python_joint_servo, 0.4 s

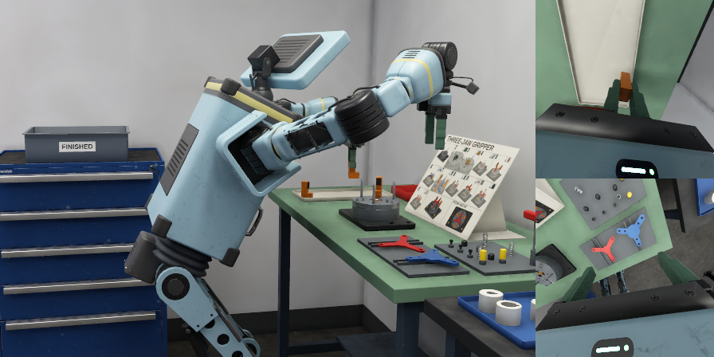R joints 152 62 -96 92 -72 114 -131, 462 -401 309, 1 0 -100, -27 -96 0, 110. L joints 127 51 -102 52 97 -91 -8, 599 519 114, -1 0 -100, 14 99 0, 17. Torso joints 406. Base. Camera -327 -1887 487, 23 96 -17, 97 -24 1
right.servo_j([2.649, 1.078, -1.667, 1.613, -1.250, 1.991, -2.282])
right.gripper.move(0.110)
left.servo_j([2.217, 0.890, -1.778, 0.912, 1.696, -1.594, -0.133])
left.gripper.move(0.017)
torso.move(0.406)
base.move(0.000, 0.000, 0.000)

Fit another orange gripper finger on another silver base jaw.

right.servo_j([2.645, 1.080, -1.669, 1.616, -1.251, 1.988, -2.281])
left.servo_j([2.383, 0.884, -1.776, 1.015, 1.720, -1.748, -0.019])
left.gripper.move(0.009)
torso.move(0.408)
